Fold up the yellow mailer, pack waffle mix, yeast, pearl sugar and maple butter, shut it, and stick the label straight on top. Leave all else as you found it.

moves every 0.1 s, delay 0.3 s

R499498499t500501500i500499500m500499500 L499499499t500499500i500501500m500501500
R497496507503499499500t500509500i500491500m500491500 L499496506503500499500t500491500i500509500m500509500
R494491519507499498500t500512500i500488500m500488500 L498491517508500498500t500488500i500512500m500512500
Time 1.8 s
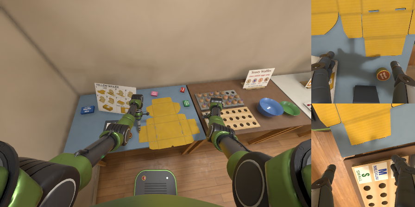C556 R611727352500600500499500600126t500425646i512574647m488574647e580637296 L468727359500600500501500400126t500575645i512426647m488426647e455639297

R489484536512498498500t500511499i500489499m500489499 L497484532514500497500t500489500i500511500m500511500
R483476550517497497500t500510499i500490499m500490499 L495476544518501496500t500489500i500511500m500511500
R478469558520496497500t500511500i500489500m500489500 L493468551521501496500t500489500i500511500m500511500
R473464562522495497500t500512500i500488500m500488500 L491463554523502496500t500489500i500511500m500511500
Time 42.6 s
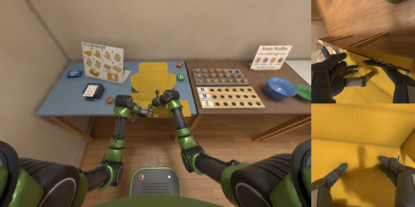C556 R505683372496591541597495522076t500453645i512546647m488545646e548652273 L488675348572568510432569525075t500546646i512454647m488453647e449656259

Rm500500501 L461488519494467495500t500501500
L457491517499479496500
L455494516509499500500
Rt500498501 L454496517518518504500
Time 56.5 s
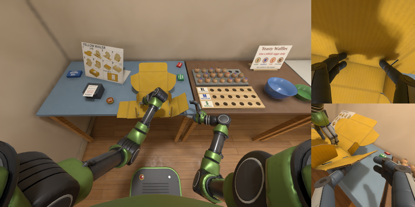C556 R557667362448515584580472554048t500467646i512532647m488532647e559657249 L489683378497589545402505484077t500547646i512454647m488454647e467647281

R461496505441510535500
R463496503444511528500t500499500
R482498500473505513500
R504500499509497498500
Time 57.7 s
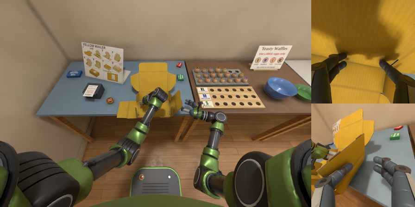C556 R553666364446521581584508554048t500467645i512532647m488532647e560657251 L489683378497589545402505484077t500547646i512454647m488454647e467647281

Rt500501500 Lt500498500
hold
hold
hold
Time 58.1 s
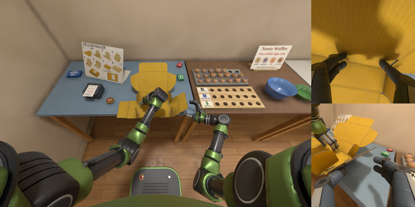C556 R558667361448514584577467554049t500466645i512532647m488532647e559657248 L489683378497589545402505484077t500547646i512454647m488454647e467647281

L498497498t500503501i500494501m500496500
L498481498500503498500t500513501i500484500m500488500
L497464498507518492500t500523500i500473499m500480500
L494450498518535485500t500525499i500475498m500478500
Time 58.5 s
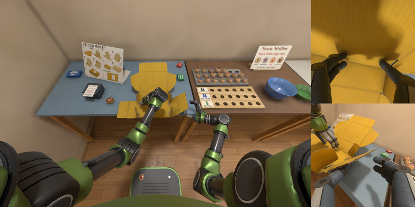C556 R558668361448515584576463554048t500467645i512532647m488532647e559657248 L489683378498589545401506484077t500547645i512454647m488453647e467647281

L491450495525550480500t500514500i500487499
L488455494530557477500t500507499i500497500m500492499
L487462494531556478500t500502500
L486469494529551479500
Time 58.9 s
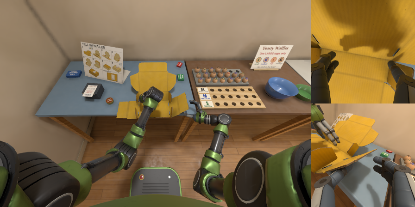C556 R558668360448515584576464554048t500467645i512532647m488532647e559657247 L488674377516585551401515506126t500572646i512426646m488430647e463650275

L484475493528547480500
L481483492526543481500
L476489490524540482500
L474496489523537483500
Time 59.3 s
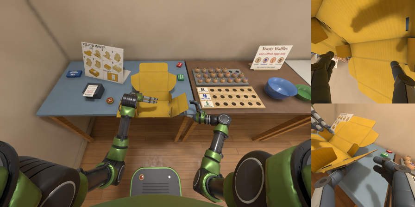C556 R559667361448515584576464554048t500467645i512532647m488532647e560657248 L487663376565560547429526565126t500575646i512425646m488426646e451656260

L474506488520533485500
L476515488517527487500
L483514491512518491500
hold
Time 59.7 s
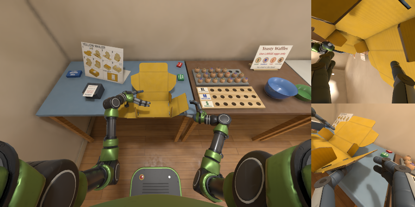C556 R558668360448515584576464554048t500467645i512532647m488532647e559657247 L481660372590537523469516594126t500575646i512426646m488426646e445656258

hold
hold
hold
L500500499
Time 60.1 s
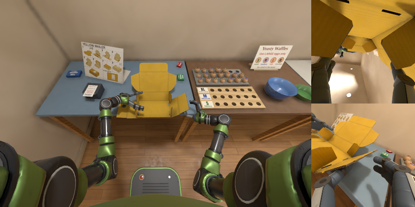C556 R558668360448515584576464554048t500467645i512532647m488532647e560657247 L476664369596526509489506599126t500575646i512426646m488426646e442655262

hold
Lt500504497i500496498m500495498
Lt500514492i500486493m500486493
Lt500522486i500478487m500477487
Lt500522485i500477485m500477485
Lt500515488i500485488m500485488
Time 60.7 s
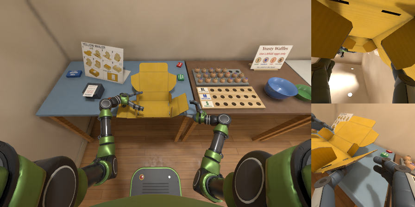C556 R558668360448515584576464554048t500467645i512532647m488532647e559657247 L476664369596525509489506599126t500578644i512423645m488423645e442655262

hold
Li500497497m500497497
hold
L500501499t500495503i500504502m500504503
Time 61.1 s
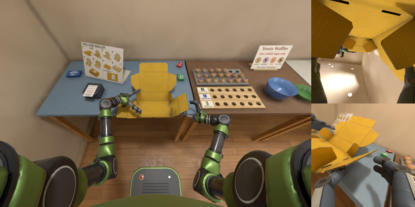C556 R558668360448515584576464554048t500467645i512532647m488532647e559657247 L476664369596525509489506599126t500602627i512399630m488399630e442655262

L499506500500501500500t500495504i500505504
L498512501t500497502i500503502m500503502
L497517501500502500500t500494504i500505503m500504502
L498518500t500486509i500511507m500509506
L498514500t500501499i500499499m500501500
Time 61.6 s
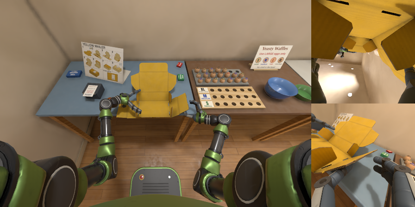C556 R558668360448515584576464554048t500467645i512532647m488532647e559657247 L476664369596525509490506599126t500598630i512402632m488401631e442655263

Lt500506496m500498498
Lt500508494i500494495m500496497
L501506498499500500500t500504497i500497498
L501506498t500502498i500497498
